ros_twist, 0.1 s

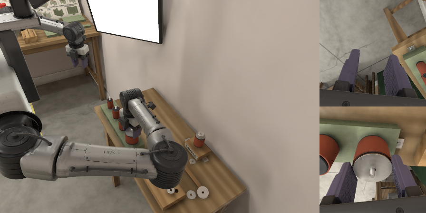R 410 -101 98, -3 -1 -100, 25 -97 0, 54. L 350 350 189, 0 0 -100, 70 -72 0, 39. Base. Camera 131 -699 842, 42 61 -67, 85 -53 6

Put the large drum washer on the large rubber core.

right_twist: {linear: {x: 0.000, y: 0.000, z: 0.000}, angular: {x: 0.00, y: 0.00, z: 0.00}}
right_gripper: {position: 0.064}
left_twist: {linear: {x: 0.000, y: 0.000, z: 0.000}, angular: {x: 0.00, y: 0.00, z: 0.00}}
left_gripper: {position: 0.039}
cmd_vel: {linear: {x: 0.000, y: 0.000}, angular: {z: 0.00}}
